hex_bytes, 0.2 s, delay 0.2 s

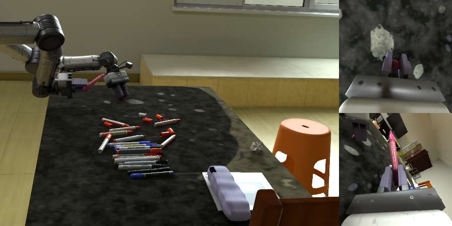R -318 551 1948, 99 -4 17, 3 -91 -41, 15. L -170 625 2093, 44 77 -46, -73 0 -69, 18. Base. Camera 654, 2 32 95, 100 -6 0

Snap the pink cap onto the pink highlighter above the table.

800800800800800800FFF88D81574B7D47D774AFF5800800800
